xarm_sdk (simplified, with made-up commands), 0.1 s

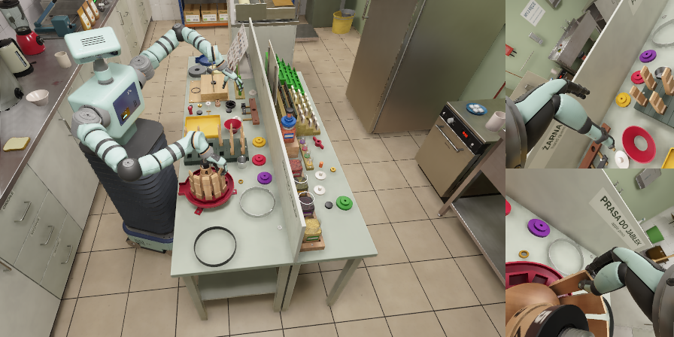R 577 -141 212, 0 -5 -100, 100 -3 0, 5, tips 13 30 105, 18 48 105, 4 47 106. L 493 346 343, 0 0 -100, -100 0 0, 81, tips 13 10 103, 18 -89 104, 3 -90 105. Base. Camera 937 -976 1221, -16 65 -74, 97 24 0
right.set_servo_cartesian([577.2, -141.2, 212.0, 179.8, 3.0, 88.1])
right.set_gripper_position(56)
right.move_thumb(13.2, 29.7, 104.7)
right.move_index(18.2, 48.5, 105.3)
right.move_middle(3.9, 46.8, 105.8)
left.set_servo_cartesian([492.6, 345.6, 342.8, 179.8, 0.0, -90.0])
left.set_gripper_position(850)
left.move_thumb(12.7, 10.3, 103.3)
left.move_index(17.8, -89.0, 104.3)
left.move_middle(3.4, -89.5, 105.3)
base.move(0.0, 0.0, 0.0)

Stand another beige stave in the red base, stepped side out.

right.set_servo_cartesian([577.4, -141.8, 211.4, 180.0, 3.1, 88.1])
right.set_gripper_position(0)
right.move_thumb(13.2, 39.8, 101.5)
right.move_index(17.9, 43.5, 103.6)
right.move_middle(3.9, 42.4, 103.9)
left.set_servo_cartesian([492.5, 345.1, 343.0, 179.8, 0.1, -90.0])
base.move(-0.1, 0.1, 0.0)
